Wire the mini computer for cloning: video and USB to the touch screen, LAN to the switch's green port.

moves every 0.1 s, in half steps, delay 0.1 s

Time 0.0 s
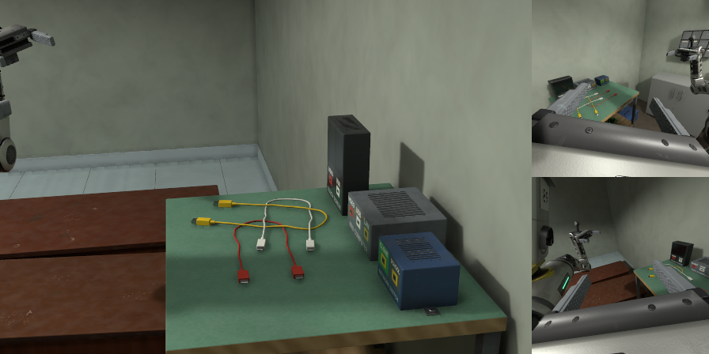C521 R394559478517507598598492483110e361622410 L373560605574507433434522428110e331628640

hold
B504500498
B513500492
B526500484
B539499476
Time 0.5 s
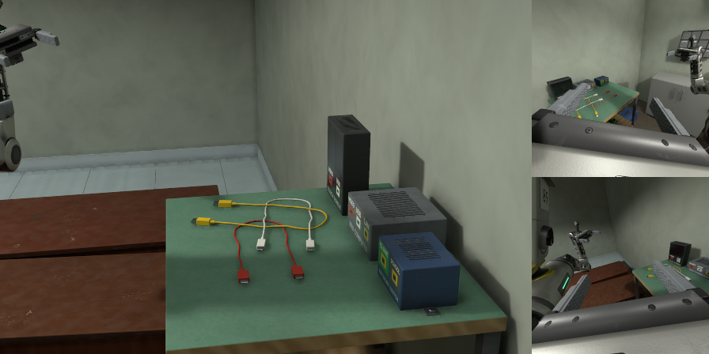C521 R397558477519507598598492482110e363622410 L378560604573507432433523430110e334628640

B549498470
B556498465
L502500498 B561498463
B562498462
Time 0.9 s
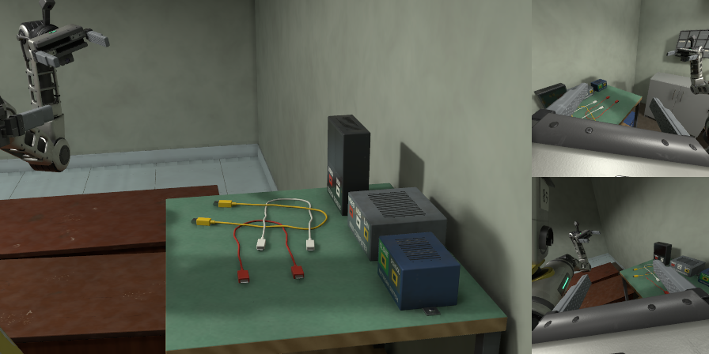C521 R415559470528507596596492472110e373622406 L408560598566507425426522436110e365628638

R500500498 B560498463
B556498466
R498500500 B548499470
B538499476
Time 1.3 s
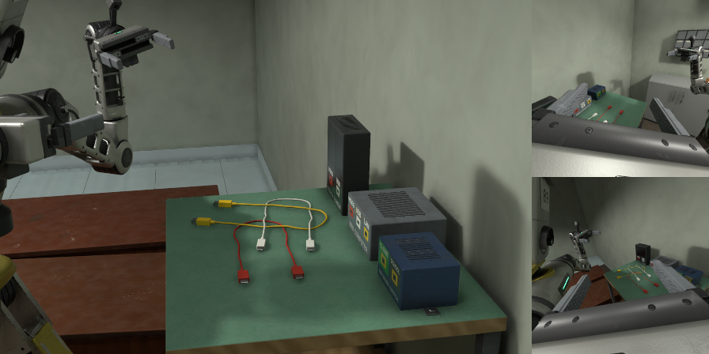C521 R435559459538507592592492462110e386622401 L442560588558507419420522445110e404628632

B527499483
B514500491
hold
hold
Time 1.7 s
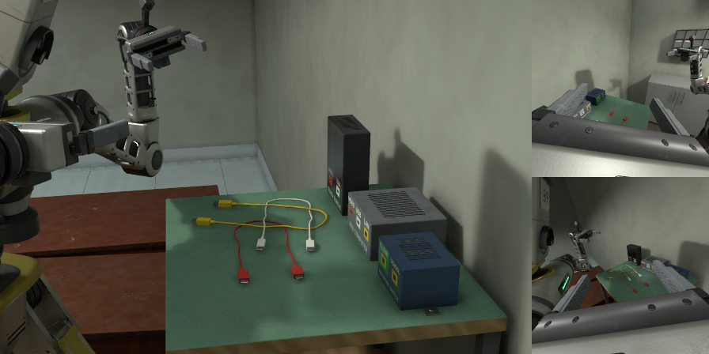C521 R442559454542507590590492458110e392622398 L455560582554507416417522449110e423628628

hold
hold
R502500500
hold
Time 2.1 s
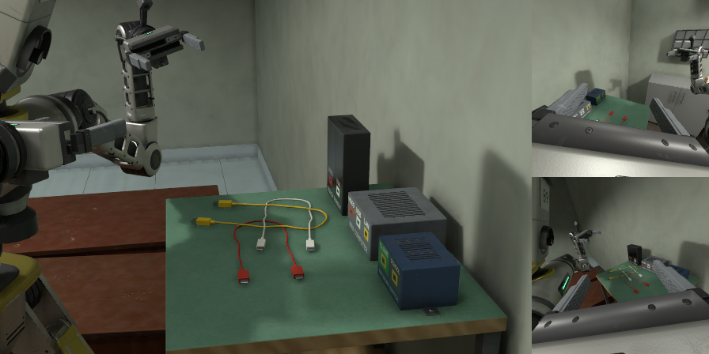C521 R441559455542507590591492458110e391622398 L454560583554507416417522448110e423628628

hold
L506508494502502502460
L515520485504504506460
L531540471508506510460
L542556458515508513474
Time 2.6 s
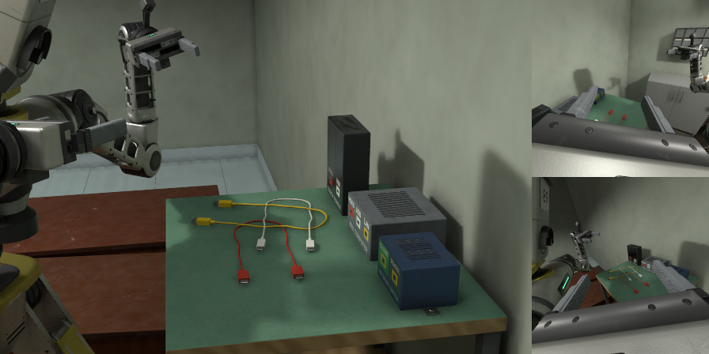C521 R442559455542507590590492458110e392622398 L456562581553509416416521450070e422629628

L550566452517510515500
L554572450517510515500
L556572450519510515500
L558572450519510515500
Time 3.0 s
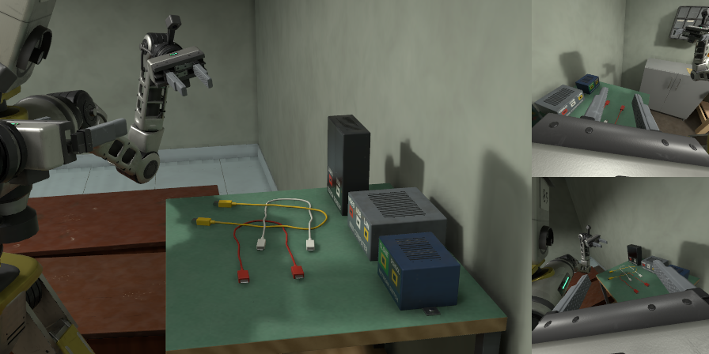C521 R442559455542507590590492458110e392622398 L467576571545524414411517459044e421631627

L558572452519510515500
L558570452521508515500
L558568452521508513500
L558570452521508513500
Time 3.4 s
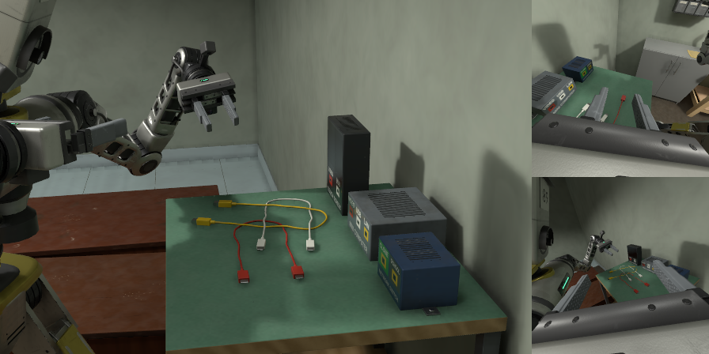C521 R442559455542507590590492458110e392622398 L479592560534542416406512468044e423625630

L558572452520508511500e550458500
L558570454520508511500e563480479
L558570454522508511500e572500459
L558570452522508511500
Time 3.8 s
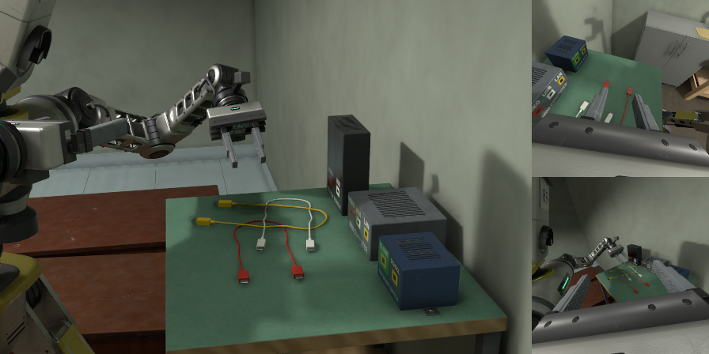C521 R442559455542507590590492458110e392622398 L492608549523557421403507477044e433617630

L556570452522506509500
L554572452522506507500
L552572452522506507500
L550570452522506507500
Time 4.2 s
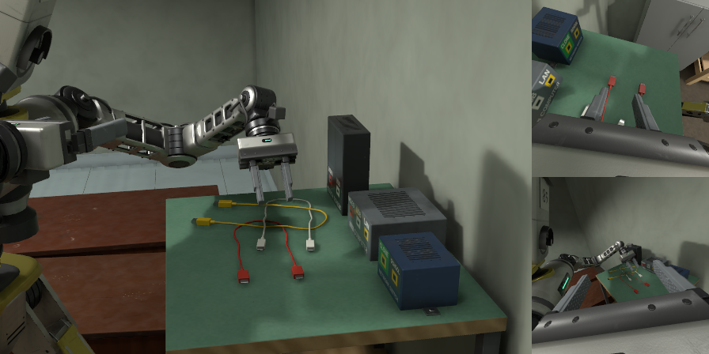C521 R442559455542507590590492458110e392621398 L504624538513571431401503483044e449620617

L538564456518506505500
L527554463514504503500
L515536475510502502500
L508520488
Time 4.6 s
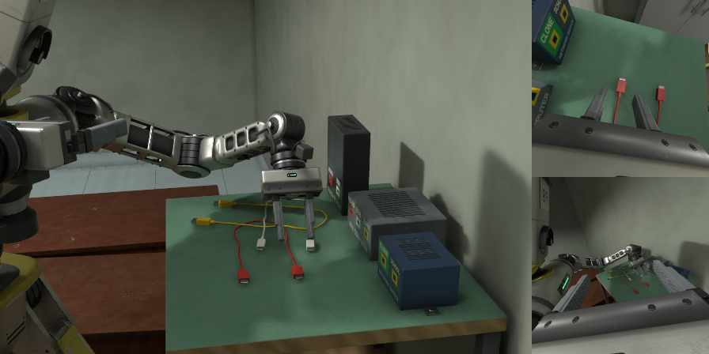C521 R442559455542507590590492458110e392621398 L512638528507581442401500488044e458621604

L502510496
hold
hold
hold
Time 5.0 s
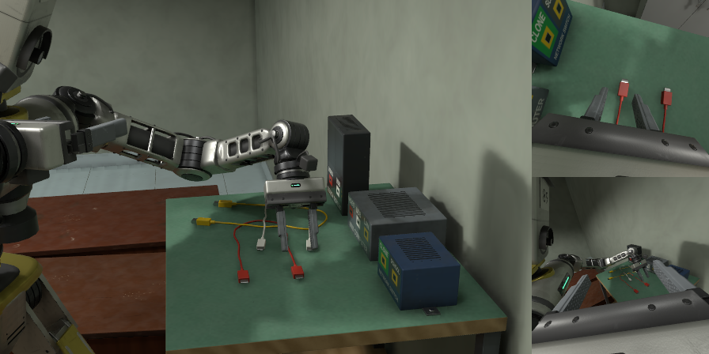C521 R442559455542507590590492458110e392622398 L513641527506582443401500489044e458621602

L496510494
L492522488
L493532482500498500500
L495536478
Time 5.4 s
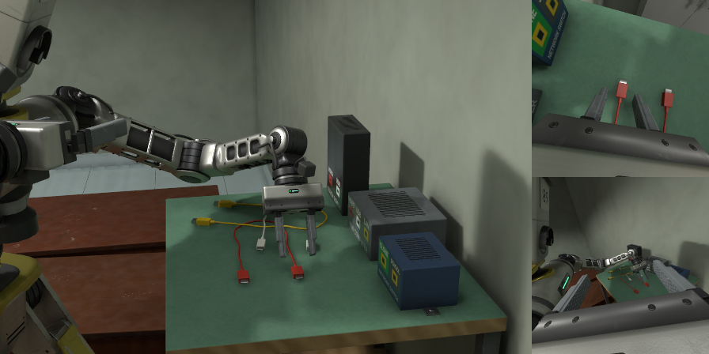C521 R442559455542507590590492458110e392622398 L512644525507582443401500488044e458622602

L497528482
L500516488500500500460
L502506496500500500460
L500502500500500500477
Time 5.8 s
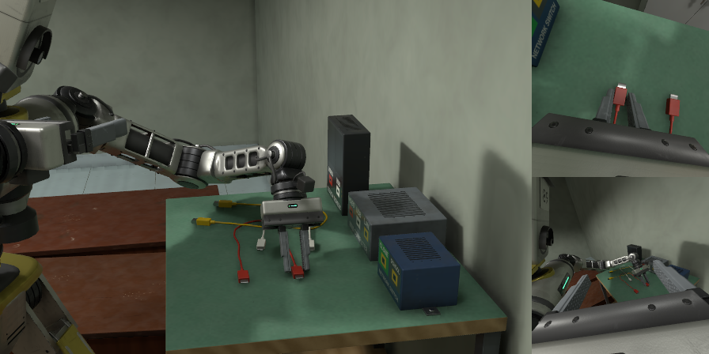C521 R442559455542507590590492458110e392622398 L512649522507582443401500488019e457625600

hold
L500500500
L502490502500498500500
L502478508500492500500
L503460530500478500500
L506448558500464500500e482490543
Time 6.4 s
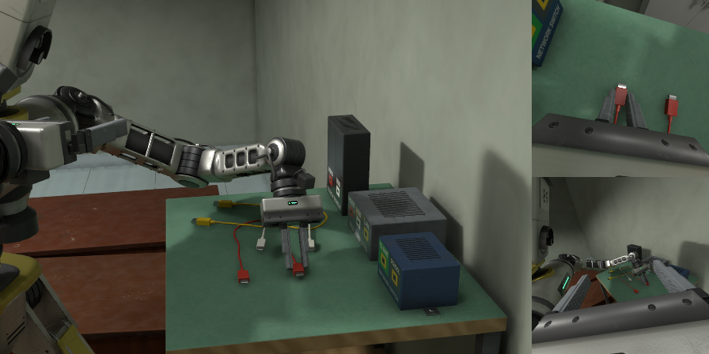C521 R442559455542507590590492458110e392622398 L512647522509582443401500485019e457624600

L509454584500454500500
L510466600500446500500
L510476610500444500500
L510484612500444500500
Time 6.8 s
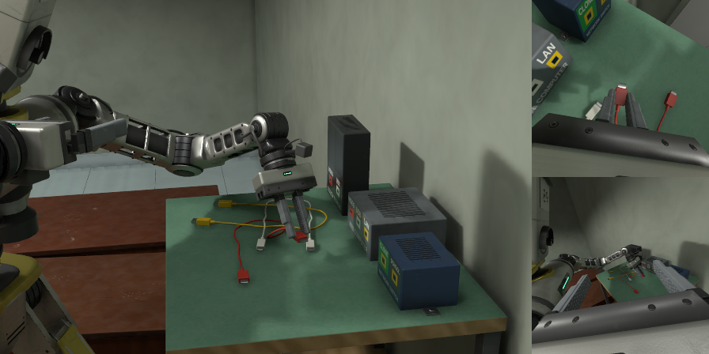C521 R442559455542507590590492458110e392622398 L514637539527582449412500453019e451621613

L513490614500444502500
L513494616500444500500
L513496616500444500500
L511498616500444500500
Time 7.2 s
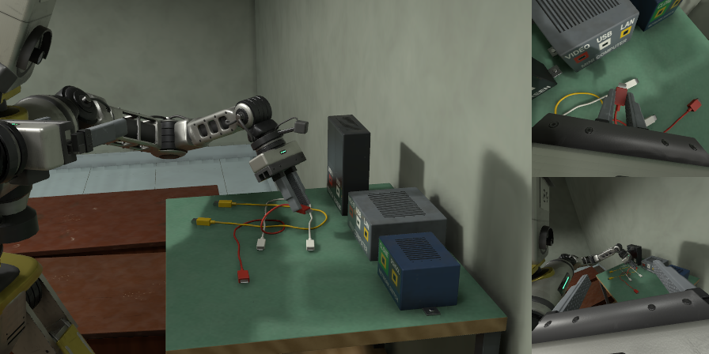C521 R442559455542507590590492458110e392622398 L516635565546582465440500420019e439615627

L513502618500442500500e457470536
L513504618500442500500e465472527
L515508616500444500500e471476521
L518512609502448500500e482482513
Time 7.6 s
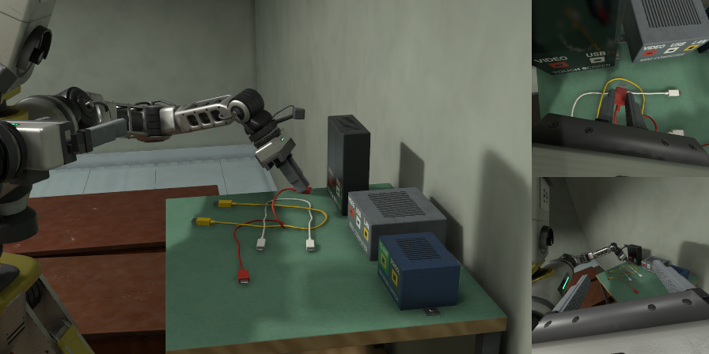C521 R442559455542507590590492458110e392622398 L519635591556582488479499402019e430608636

L520516591502458500500
L521518569500470500500
L518514541500484500500
L513510516500494500500
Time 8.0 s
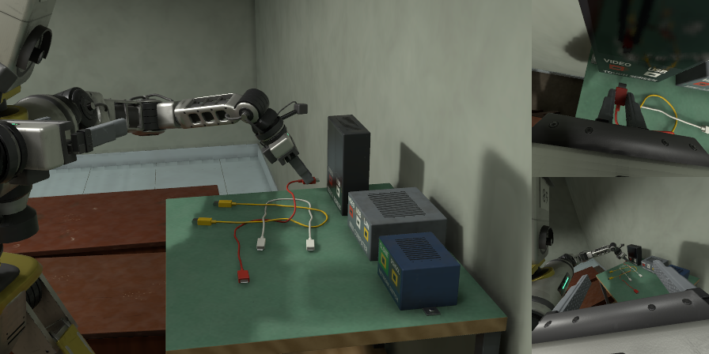C521 R442559455542507590590492458110e392622398 L523638611557582506512500401019e427606637

L506506504
hold
hold
L508500500
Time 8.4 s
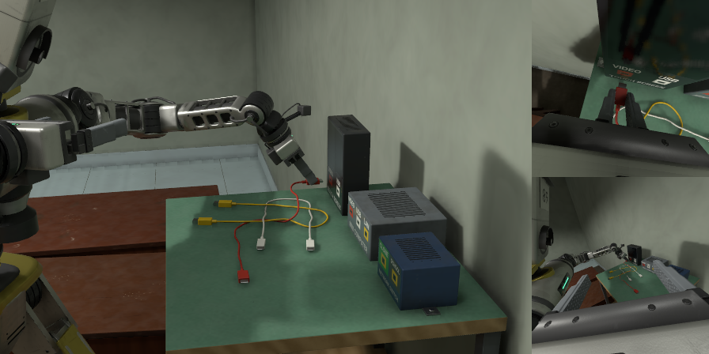C521 R442559455542507590590492458110e392622398 L525639613557582508514500401019e428608636

L516500501502500500500
L518500503
L516498503
L516500501
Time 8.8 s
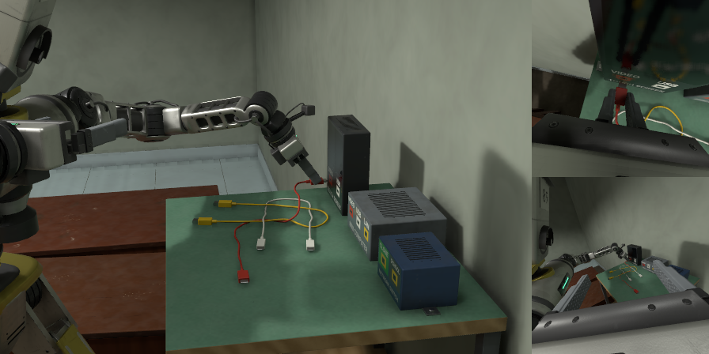C521 R442559455542507590590492458110e392622398 L528639614557582509514500401019e430609635

L516500501
L516500503
L518500503500500498500
L522500503500500494500
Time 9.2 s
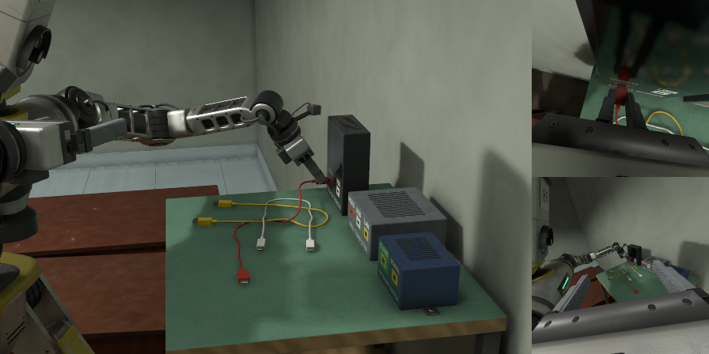C521 R441559455542507590590492458110e392622398 L530639614556582508514500401019e433611633

L524500503
L522500503502500494500
L518500503
L512500504500500496500
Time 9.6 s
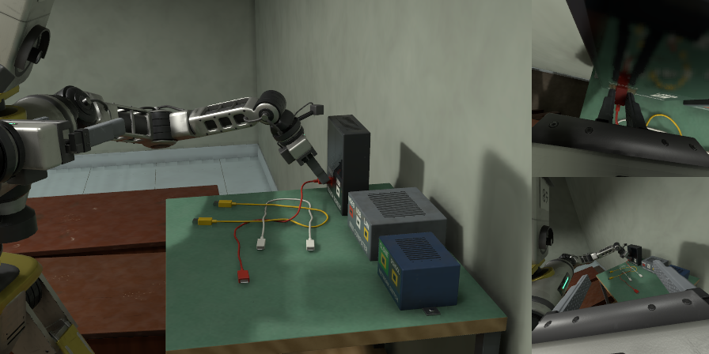C521 R441559455542507590590492458110e392622398 L532639614556582509514501401019e435612631

L504500502500500498500
L500500500
L496500498
hold
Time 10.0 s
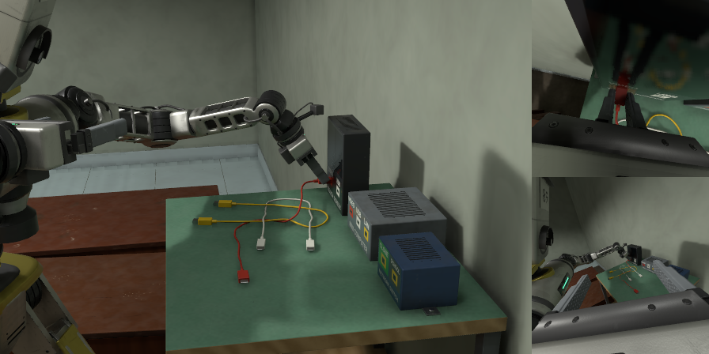C521 R442559455542507590590492458110e392622398 L532639614557582509514501401019e434611632

hold
L498498500
L500498500498500502518
hold
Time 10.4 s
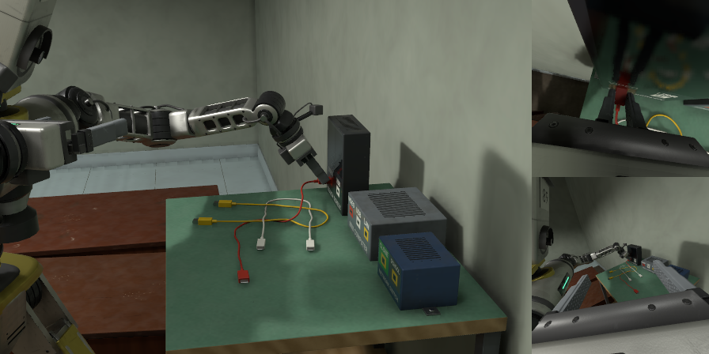C521 R442559455542507590590492458110e392622398 L532639614557582509514500401019e434611632

L500500500500500500500
hold
L498498500
L490490496500502500500
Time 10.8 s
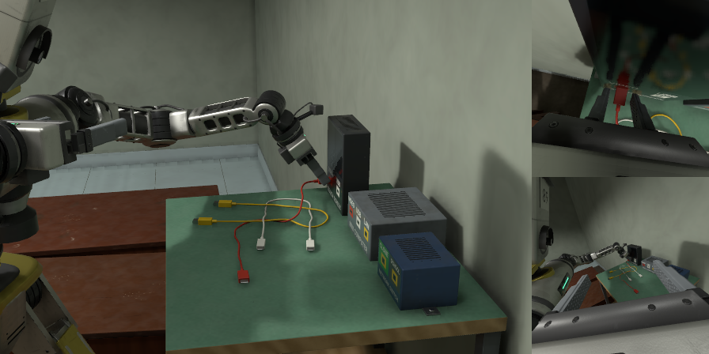C521 R442559455542507590590492458110e392622398 L532639614557582508514500401037e434611632

L478482489500506500500
L461472466500518502500
L447468436500532506507
L442472410500544508500
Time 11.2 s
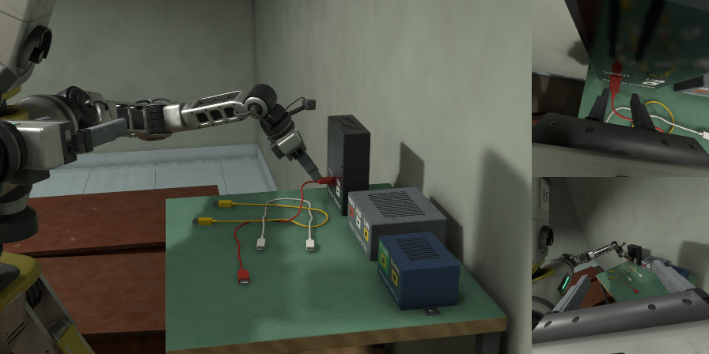C521 R442559455542507590590492458110e392622398 L525635609557582503505500400037e431608635

L442480394500554508500
L443488388502558508500
L445492384502558508500
L445496380502558510500
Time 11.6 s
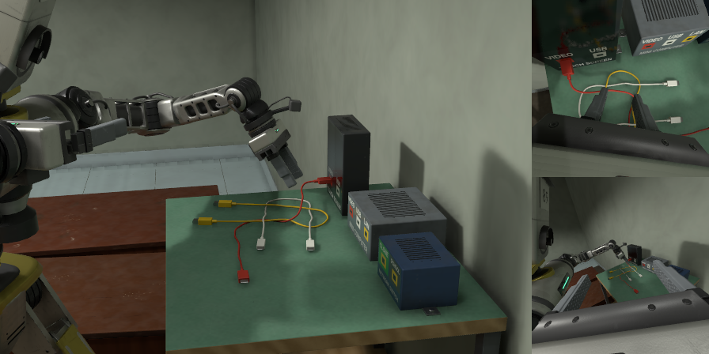C521 R442559455542507590590492458110e392622398 L513630586549586483465501406044e430606636

L447498382502558508500
L449500384504558508500
L449504384504556508500
L451508386506556506500
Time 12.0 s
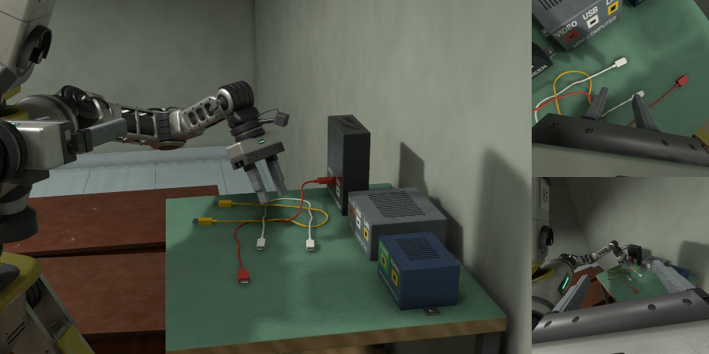C521 R442559455542507590590492458110e392622398 L501630560532589468428501430044e440612629

L451512386506558504500
L454518390506556504500e555530422
L458524396506552504500
L468530413504544502500
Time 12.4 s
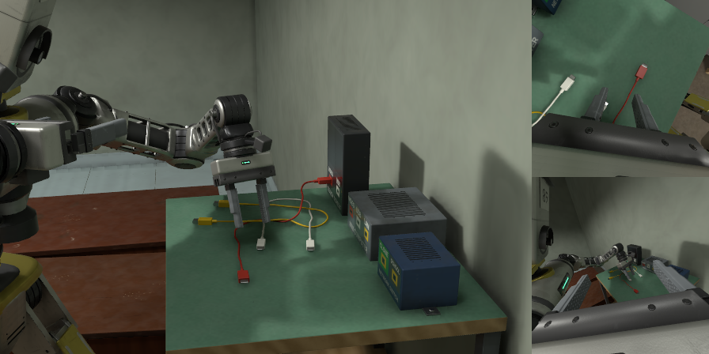C521 R442559455542507590590492458110e392622398 L490634535514592463406501467044e452618613

L479532437504534502500
L488528462502520502500
L497520482
L500510496
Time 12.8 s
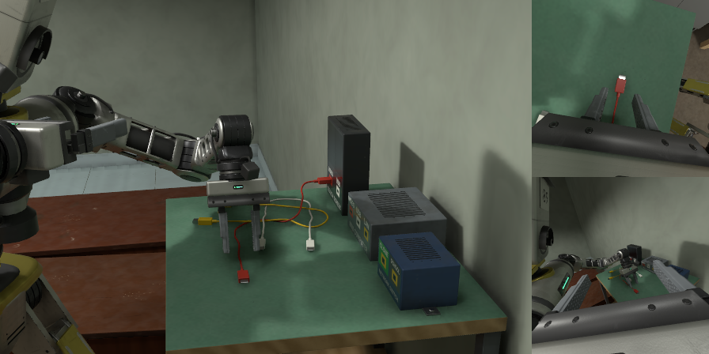C521 R442559455542507590590492458110e392621398 L486640523504593463401500488044e458622602

L500504500500500500500
hold
hold
L502510496
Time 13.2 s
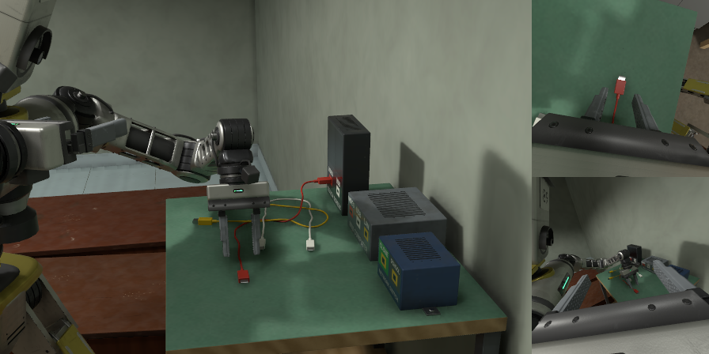C521 R442559455542507590590492458110e392622398 L486641522504593463401500488044e458622601

L502522492
L502534488
L501538486
L502532488
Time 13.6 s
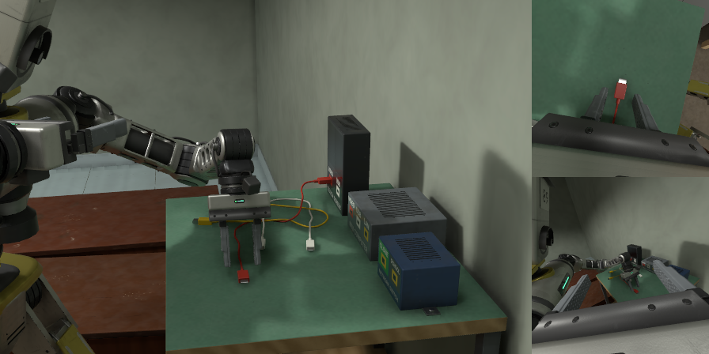C521 R442559455542507590590492458110e392622398 L487646520504593463401500488044e457624601

L502518492498500498460
L502506498500500498460
L500502500500500500474
L500500500
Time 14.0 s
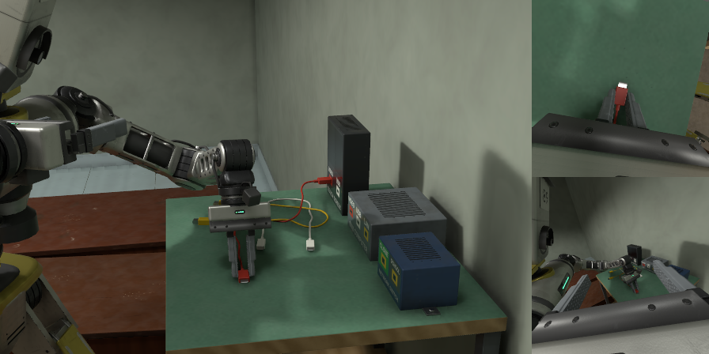C521 R442559455542507590590492458110e392622398 L487650519505593463401501488019e456626600

hold
L500490502500498500500
L502478504500492500500
L513462514500478500500
L523452525500462500500
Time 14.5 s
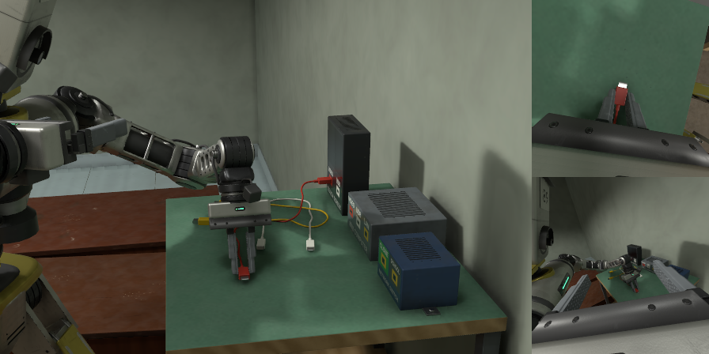C521 R442559455542507590590492458110e392622398 L487648519506593463401500486019e457625600

L534454539500452500500
L540464550500448500500
L546474558500446500500e495492518
L548482560500444500500
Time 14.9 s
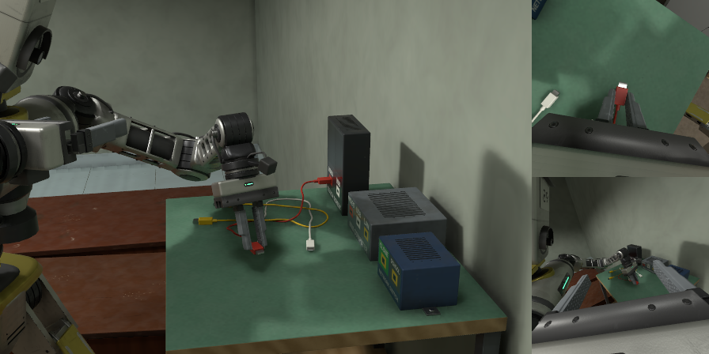C521 R442559455542507590590492458110e392622398 L494638527518593467412500453019e457621603

L549490562502444500500
L551492562502444500500
L551494562500444500500
L551498562500446500500
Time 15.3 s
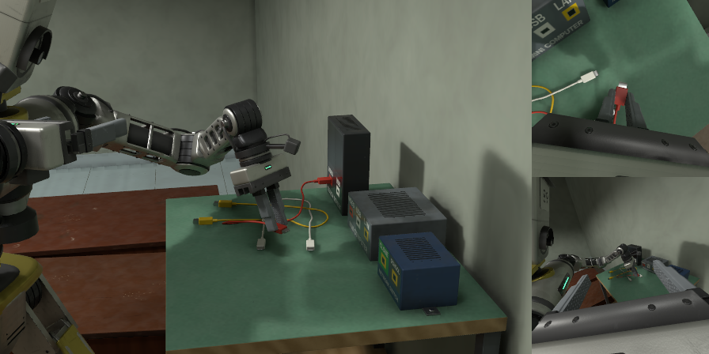C521 R442559455542507590590492458110e392622398 L503635539529593476435500424019e456620607

L549502562500446500500
L548504560500444500500e502486508
L550508558502444498500e504480508
L552510556502448498500
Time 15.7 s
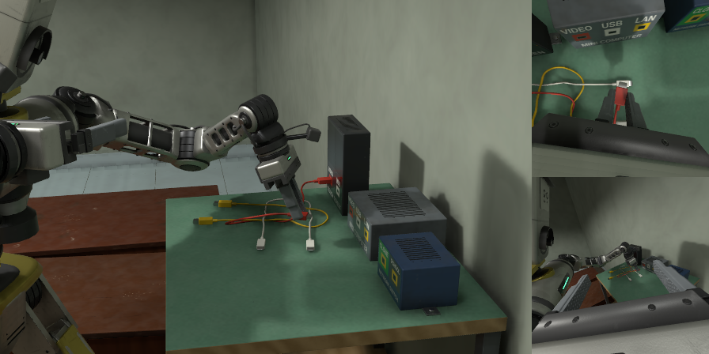C521 R442559455542507590590492458110e392622398 L514635553536593489472500404019e456617609

L548514548500456500500
L541518536500468500500
L531514521500482498500
L516510509
